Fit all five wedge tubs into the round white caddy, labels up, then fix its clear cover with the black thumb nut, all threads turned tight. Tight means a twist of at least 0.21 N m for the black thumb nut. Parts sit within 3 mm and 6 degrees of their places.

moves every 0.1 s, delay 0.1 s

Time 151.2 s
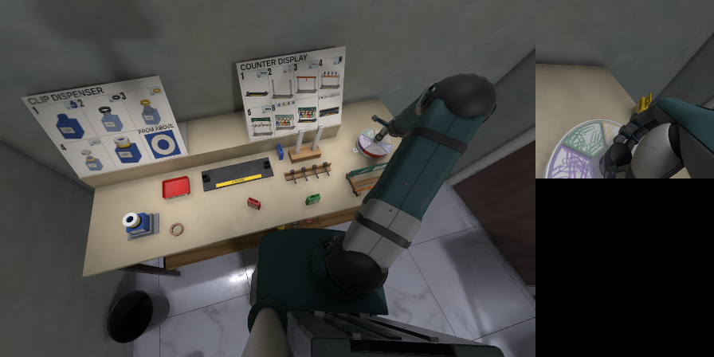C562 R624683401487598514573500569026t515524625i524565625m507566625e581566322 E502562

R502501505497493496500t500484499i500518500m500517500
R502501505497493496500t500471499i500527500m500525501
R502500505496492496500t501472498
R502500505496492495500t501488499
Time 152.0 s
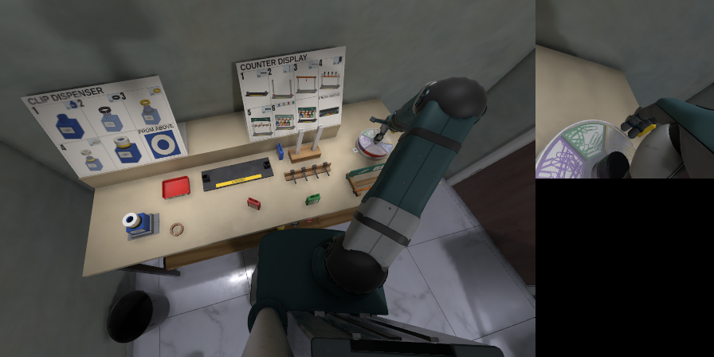C562 R626683404498600501555500583081t515498624i524595625m507594626e581569324 E502562

R500500501
hold
hold
R513500497500502500500
R524500497500504500500
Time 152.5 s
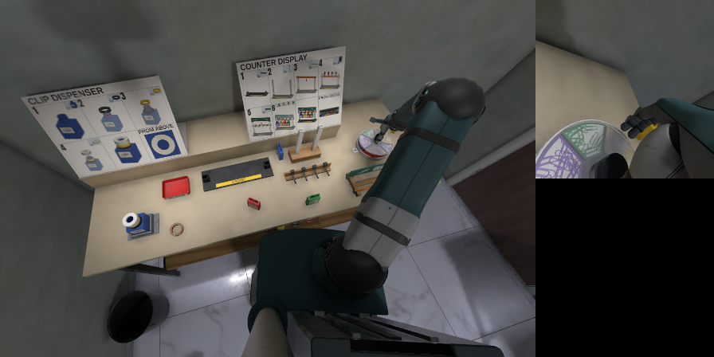C562 R626683405500600500553500585080t515499624i524595625m507594626e581570325 E502562

R523500506
R513500514
R497500509500499500500
R483500500500498500500
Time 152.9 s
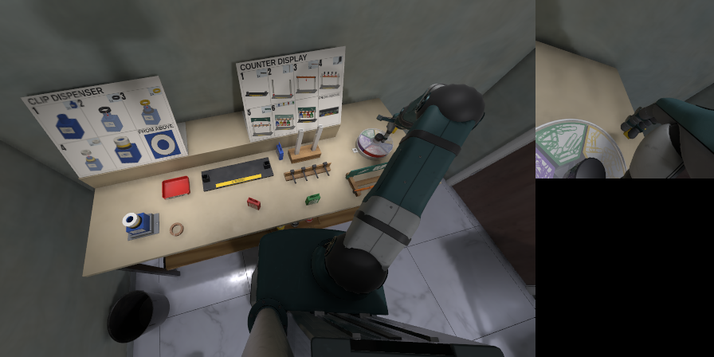C562 R634683407500600500556500583080t514499624i524595625m507594626e584574325 E502562

R477499501500497500500
R479499508500497500500t509501501
R489499516500497500500t511504502
R499499520t509507502
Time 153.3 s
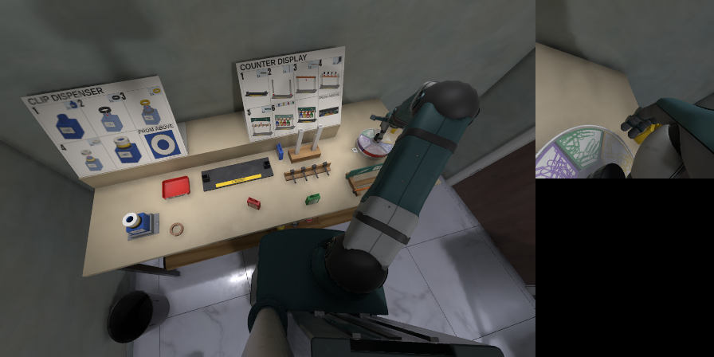C562 R627683409500600500552501586085t510494623i524595625m507594626e581572326 E502562

R510500516501500500500t505509502
R517500510501502500500t500510501
R520500500500503500500t497507500
R518500490500503500500t494504500
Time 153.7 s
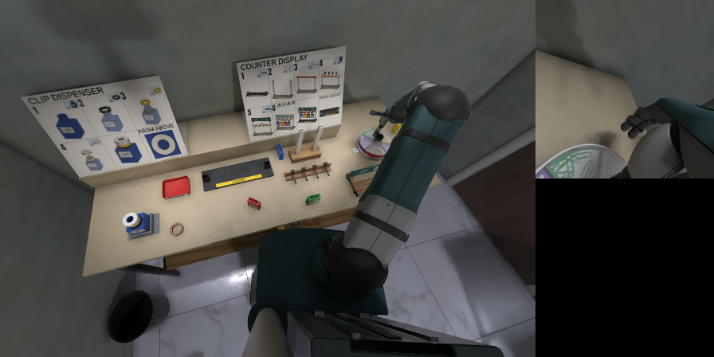C562 R629683415500600500552500586079t524500625i524595625m507594626e582577328 E502562

R509501483t492499500
R499501480500501500500t490494499
R489502482500500500500t491489499
R481502488500498500500t495483498
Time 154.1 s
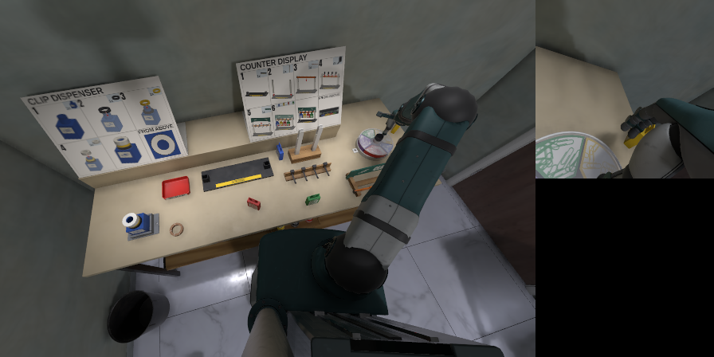C562 R634683410500600500555500584065t516514625i524595625m507594626e584575326 E502562

R478501499500497500500t501483499
R480500509500497500500t508486499
R489500516500497500500t511494500
R499500519t512500501
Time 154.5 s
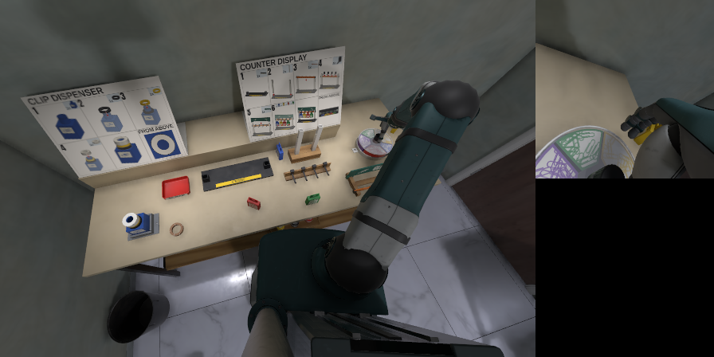C562 R626683409500600500552500586086t506493622i524595625m507594626e581572326 E502562

R510500516t508504501
R518499510500502500500t504507502
R521500500500503500500t499508501
R519500491501503500500t495508501
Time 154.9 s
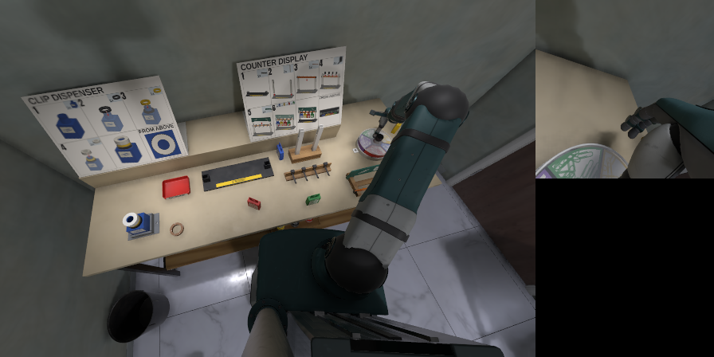C562 R629683415500600500551501586087t525492623i524595625m507594626e582577328 E502562

R510500483500502500500t490504501
R500501478500501500500t487497500
R488503482t487490500
R479503489500497500500t488484498
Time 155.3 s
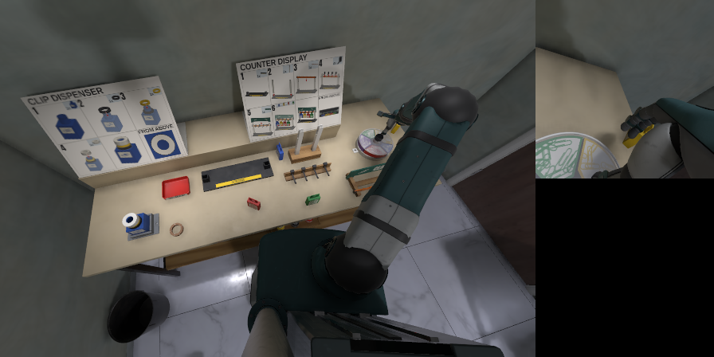C562 R635683410500600500556500583066t521513625i524595625m507594626e584575326 E502562

R476503499499496500500t496482498
R479501509500496500500t504486498
R488500516500497500500t508493500
R498500519t511499501
